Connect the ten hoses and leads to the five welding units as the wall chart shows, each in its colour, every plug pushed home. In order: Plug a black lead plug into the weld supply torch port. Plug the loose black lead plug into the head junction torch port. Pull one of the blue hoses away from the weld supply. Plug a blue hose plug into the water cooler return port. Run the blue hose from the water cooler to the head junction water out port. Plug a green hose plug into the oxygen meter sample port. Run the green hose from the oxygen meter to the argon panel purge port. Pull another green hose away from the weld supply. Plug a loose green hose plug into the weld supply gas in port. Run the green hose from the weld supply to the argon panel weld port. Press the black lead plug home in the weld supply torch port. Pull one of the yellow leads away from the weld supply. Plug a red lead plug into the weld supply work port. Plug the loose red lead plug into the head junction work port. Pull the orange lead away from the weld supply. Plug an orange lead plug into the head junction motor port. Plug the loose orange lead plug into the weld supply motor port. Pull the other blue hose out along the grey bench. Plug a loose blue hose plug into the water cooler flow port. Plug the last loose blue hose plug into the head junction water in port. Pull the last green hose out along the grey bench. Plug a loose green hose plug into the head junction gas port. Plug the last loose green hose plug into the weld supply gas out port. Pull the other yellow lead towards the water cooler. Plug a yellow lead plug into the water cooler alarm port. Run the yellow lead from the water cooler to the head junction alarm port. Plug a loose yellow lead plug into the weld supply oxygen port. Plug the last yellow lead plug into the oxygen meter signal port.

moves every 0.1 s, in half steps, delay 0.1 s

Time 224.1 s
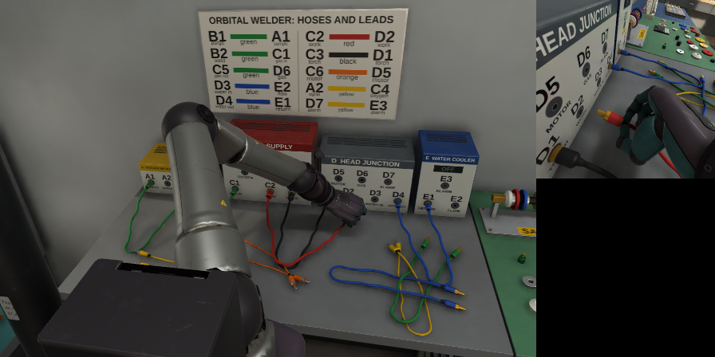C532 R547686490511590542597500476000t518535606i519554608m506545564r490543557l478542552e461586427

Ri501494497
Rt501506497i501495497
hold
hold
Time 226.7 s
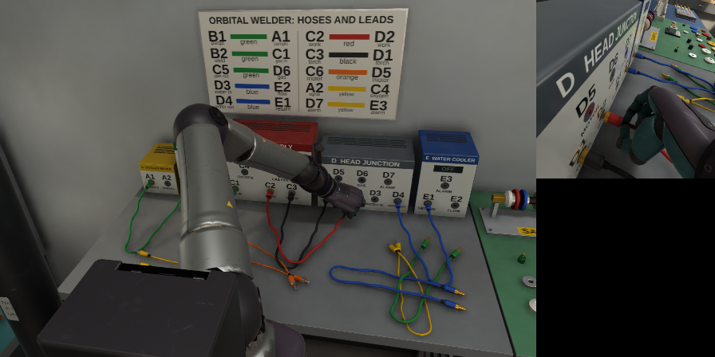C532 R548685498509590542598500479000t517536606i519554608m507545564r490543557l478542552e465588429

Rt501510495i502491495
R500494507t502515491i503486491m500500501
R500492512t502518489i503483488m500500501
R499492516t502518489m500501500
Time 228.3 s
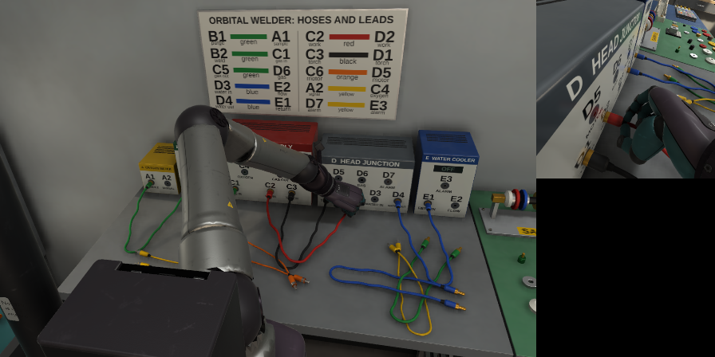C532 R548685499509590543598500479000t517537606i519554608m507545563r490543556l478541551e466588429

hold
R501496496
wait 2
R501496498t502516490i503485490
R503496499t501508495i501494495m500498503r500499504l500500502
Rt500498499i499505499m500499507l501497505
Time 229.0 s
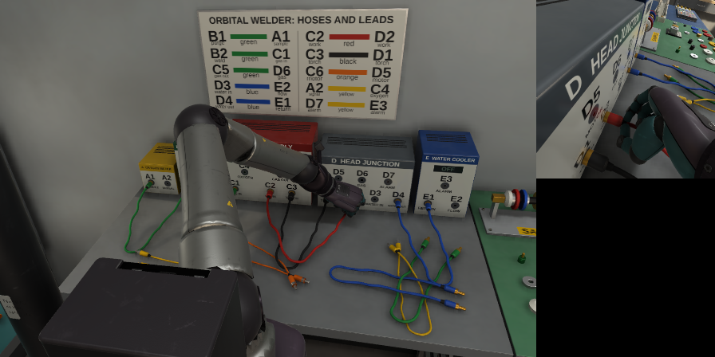C532 R548685499509590543598500479000t518537606i519554608m507545563r490543556l478541551e465588429

Rt500494501i499508500r500499505l501498504
Rt500494502i499508501m500500504l500499503
Rt500495501i499505501m500500502l500500502
Rt500498500m500500502r500500502
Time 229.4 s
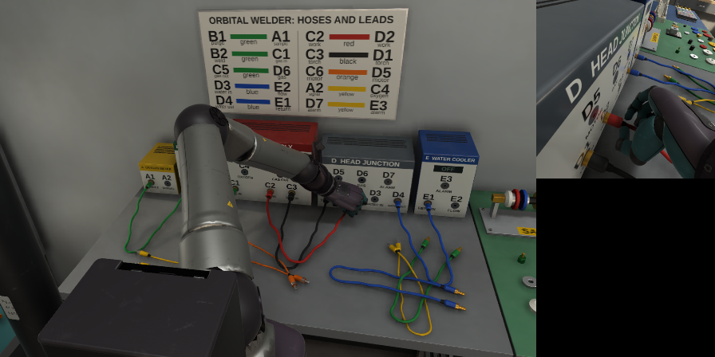C532 R548685499509590543598500479005t517532607i518561608m507543570r490541562l478539556e466588429

R500500500t500500499m500500504l501500502
R500496500i500499500r500500502
R499478497t500501500r500500502l500500502
R497458491
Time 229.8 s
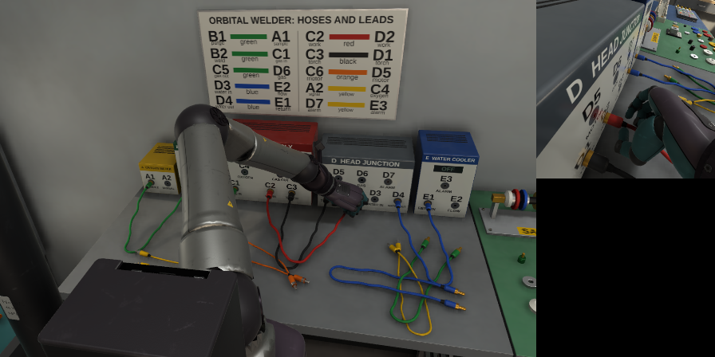C532 R548685500509590543598500479007t517531606i518563608m507543574r490541564l479539558e466588429

R483444465r500499501l500500501
R465442436r500499501
R448450411
R443458401e437432447
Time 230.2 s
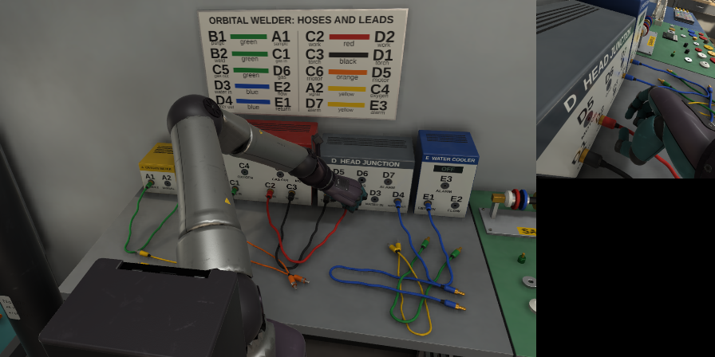C532 R546678496509590543598500479006t517531607i518563608m507543574r490540566l478539560e462581426

R449470409
R462478427
R476486453
hold
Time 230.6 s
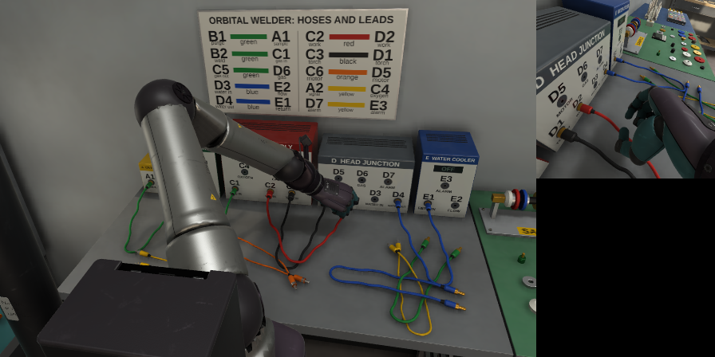C532 R538672481509590543598500479006t517531607i518563608m507543574r490540566l479539560e453571418

hold
hold
hold
B500501500
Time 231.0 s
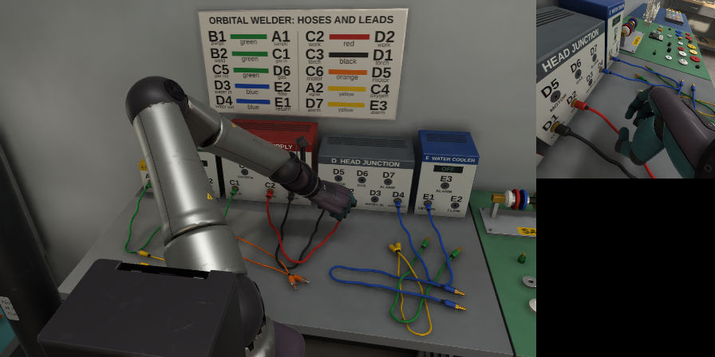C532 R536671479509590543598500479006t517531607i518563608m507543574r490540566l479539560e451570416

B502510499
B505524497
B509538495
B511545494
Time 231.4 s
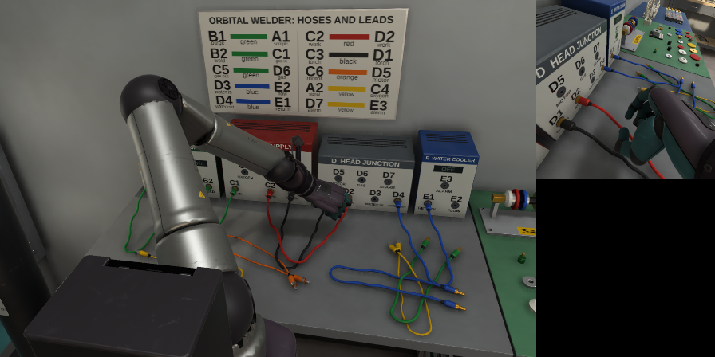C532 R531671481509590543598500478006t517531607i518563608m507543574r490540566l479539560e447570418

B510544494
B507535495
B504519497
hold
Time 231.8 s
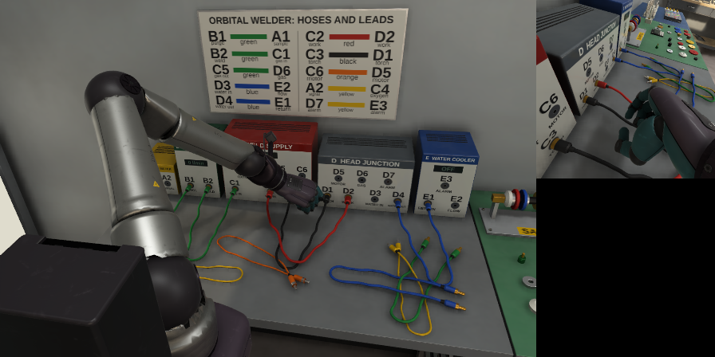C532 R516671487510590543597500477006t517531607i518563608m507543574r490540566l479539560e431570426

R508500496
hold
hold
hold
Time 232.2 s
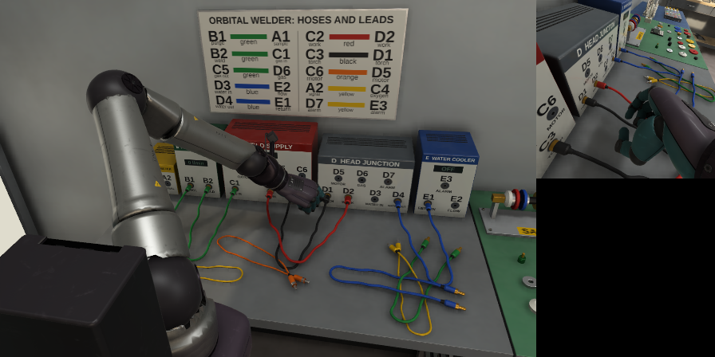C532 R517671487510590543597500477006t517531607i518563608m507543574r490540566l479539560e431570427

hold
hold
R478502500499478494500
R450504503498450489500
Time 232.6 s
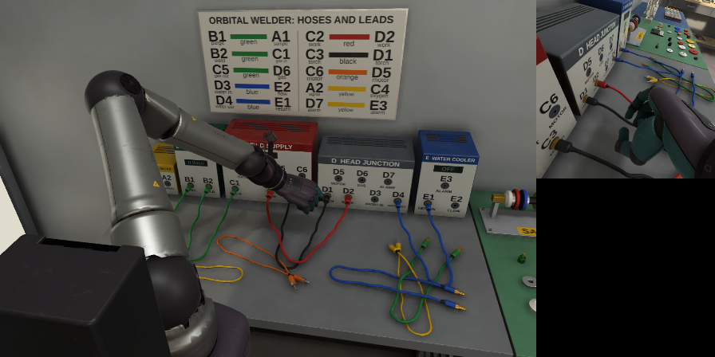C532 R517671487510590543597500477006t517531607i518563608m507543574r490540566l479539560e430570427

R422506502499416483500
R406504498503388478500
R400502492504368479500e473510494
R396502487507358483500e505512511
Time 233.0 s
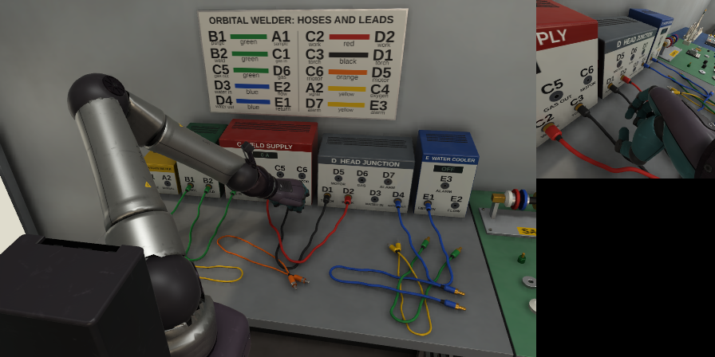C532 R505672488499590544597490523006t517531607i518563608m507543574r490540566l479539560e424570424

R397502485505354489500e546506525
R396502484502352497500e572506536
R397500482496352502500e585510539
R397504482488352504500e575522539
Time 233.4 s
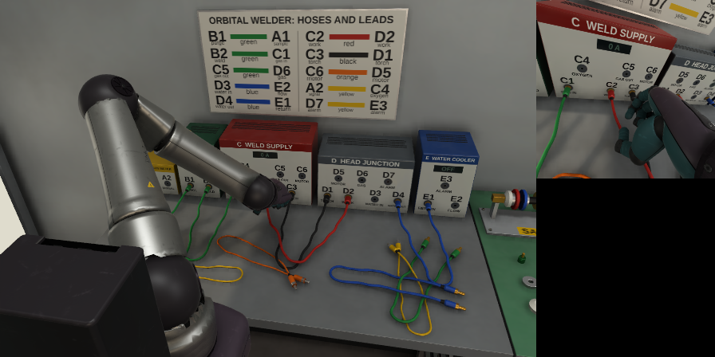C532 R487673487473590534550483585006t517531607i518563608m507543574r490540566l479539560e427571426

R399518482479354503500e556542542
R404536485476360501500e536562543
R421552489478386497500
R442558493483418496500
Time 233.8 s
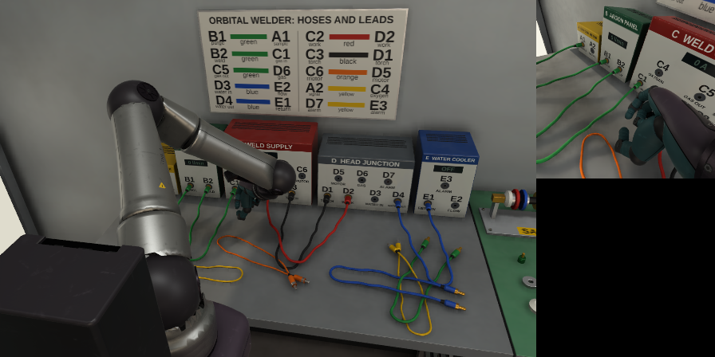C532 R470676483460592496474493596006t517531607i518563608m507543574r490540566l479539560e436577433

R466544497489452498500
R485526497494476498500
hold
hold
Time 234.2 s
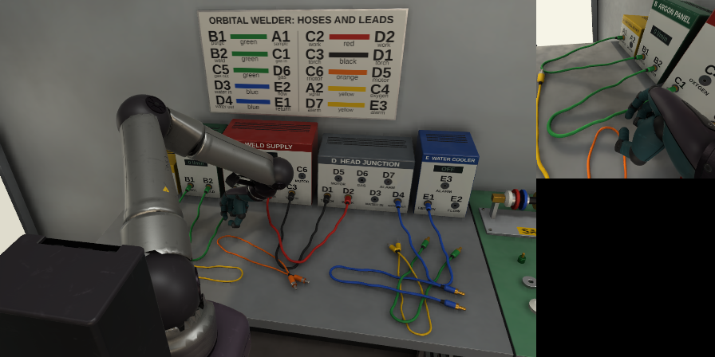C532 R464683482465591479449500586006t517531607i518563608m507543574r490540566l479539560e437585437

hold
hold
R492512495
R482526491502500501500
R475540486
